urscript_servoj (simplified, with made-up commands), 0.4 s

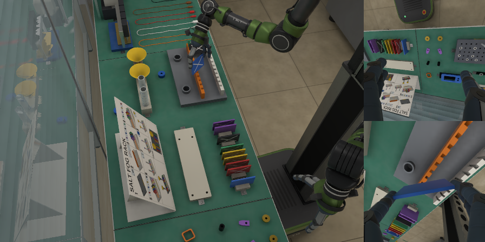R joints 52 5 88 -130 93 -80, 407 -465 182, 7 20 -98, -84 -52 -17, 101, tips 0 -58 145, 12 53 148, -12 69 147. L joints 24 -8 139 -16 -107 -132, 367 338 372, 11 -26 -96, 24 94 -23, 126, tips 0 75 145, 12 -74 147, -12 -74 147. Torso joints 842. Base. Camera 807 560 1299, -17 -54 -83, -95 30 0
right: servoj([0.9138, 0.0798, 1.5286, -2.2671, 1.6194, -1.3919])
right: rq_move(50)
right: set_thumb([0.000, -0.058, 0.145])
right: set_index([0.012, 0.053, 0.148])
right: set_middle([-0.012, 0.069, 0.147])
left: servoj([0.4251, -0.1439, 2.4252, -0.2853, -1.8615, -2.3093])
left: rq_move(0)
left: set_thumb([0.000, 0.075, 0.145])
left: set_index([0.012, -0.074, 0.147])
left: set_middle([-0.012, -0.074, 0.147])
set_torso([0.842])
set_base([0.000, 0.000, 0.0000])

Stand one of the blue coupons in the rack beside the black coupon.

right: servoj([1.1518, 0.1846, 1.4013, -2.3382, 1.4187, -1.1487])
right: rq_move(80)
right: set_thumb([0.000, -0.040, 0.146])
right: set_index([0.012, 0.028, 0.147])
left: servoj([0.4239, -0.1436, 2.4248, -0.2867, -1.8614, -2.3090])
set_base([0.000, 0.000, -0.0001])
